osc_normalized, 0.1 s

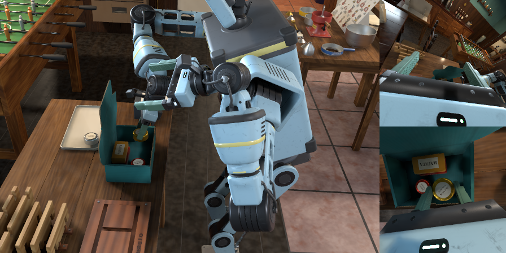R 394 -13 111, 36 1 -93, 4 -100 1, 52. L 354 353 518, 87 -38 -31, -27 -90 34, 110. Base. Camera 338 1187 1002, -9 -81 -59, -100 7 4

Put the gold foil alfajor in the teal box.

[0.006, 0.001, -0.082, 0.000, 0.000, 0.000, 0.10, 0.000, 0.000, 0.000, 0.000, 0.000, 0.000, -1.00, 0.000, 0.000, 0.000]
